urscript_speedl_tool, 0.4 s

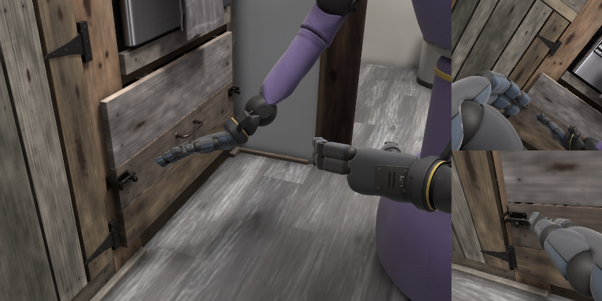R -73 521 894, -26 71 -65, -93 -1 36, 26, tips 52 88 63, 26 130 84, 7 130 84. L 176 314 609, -5 24 97, 100 1 5, 83, tips 17 11 104, 26 -92 107, 7 -92 107. Camera 629, -1 46 89, 100 2 0

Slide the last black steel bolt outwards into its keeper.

speedl(in_tool([0.014, 0.023, 0.023, 0.28, -0.20, 0.10]), a=5) # right
rq_move(176) # right
set_thumb([0.000, 0.000, 0.000]) # right
set_index([0.000, 0.000, 0.000]) # right
set_middle([0.000, 0.000, 0.000]) # right
speedl(in_tool([0.000, 0.000, 0.000, 0.00, 0.00, 0.00]), a=5) # left
rq_move(0) # left
set_thumb([0.000, 0.000, 0.000]) # left
set_index([0.000, 0.000, 0.000]) # left
set_middle([0.000, 0.000, 0.000]) # left
